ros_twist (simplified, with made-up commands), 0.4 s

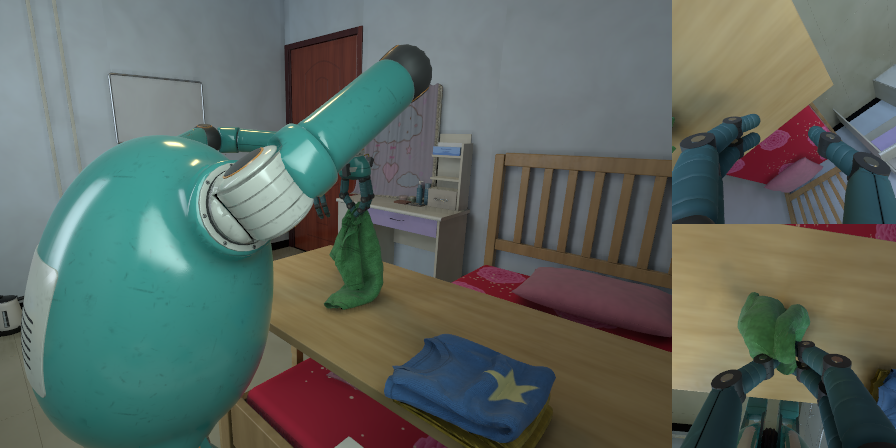R 479 13 1068, 14 1 -99, 20 -98 2, 0, tips 0 -9 146, 12 5 147, -12 4 148. L 596 282 1012, 37 2 -93, 62 74 27, 53, tips 0 36 145, 12 -34 147, -12 -34 147. Base. Camera -234 -667 1273, 66 71 -24, 73 -68 1

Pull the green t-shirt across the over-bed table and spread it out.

right_twist: {linear: {x: 0.086, y: 0.005, z: -0.089}, angular: {x: 0.00, y: 0.00, z: -0.05}}
right_gripper: {position: 0.000}
right_thumb: {thumb_x: 0.000, thumb_y: 0.000, thumb_z: 0.000}
right_index: {index_x: 0.000, index_y: 0.000, index_z: 0.000}
right_middle: {middle_x: 0.000, middle_y: 0.000, middle_z: 0.000}
left_twist: {linear: {x: 0.000, y: 0.000, z: 0.000}, angular: {x: 0.00, y: 0.00, z: 0.00}}
left_gripper: {position: 0.053}
left_thumb: {thumb_x: 0.000, thumb_y: 0.000, thumb_z: 0.000}
left_index: {index_x: 0.000, index_y: 0.000, index_z: 0.000}
left_middle: {middle_x: 0.000, middle_y: 0.000, middle_z: 0.000}
cmd_vel: {linear: {x: 0.000, y: 0.000}, angular: {z: 0.000}}
